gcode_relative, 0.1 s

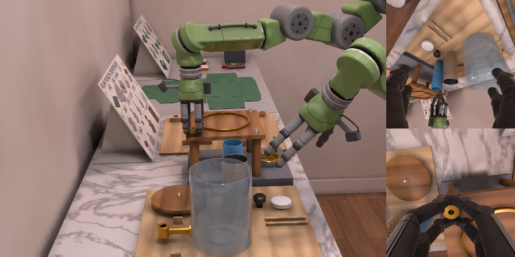R 683 -76 173, 0 0 -100, -27 -96 0, 0, tips 19 -4 146, 18 4 146, -18 7 147, -18 0 144. L 513 274 242, 33 -47 -82, 82 57 0, 126, tips 18 74 146, 18 -74 147, -18 -74 147, -18 74 146. Base. Camera 904 1312 697, -15 -93 -35, -98 17 -4

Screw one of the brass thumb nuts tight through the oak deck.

T1 G91 G1 X0.0 Y0.0 Z0.0 A0.2 B-0.2 C6.0 S11.2
T1 M100 (thumb) -0.1 -6.8 1.7
T1 M100 (index) 0.0 9.0 3.1
T1 M100 (middle) 0.0 8.4 3.1
T1 M100 (ring) 0.0 -8.8 2.4
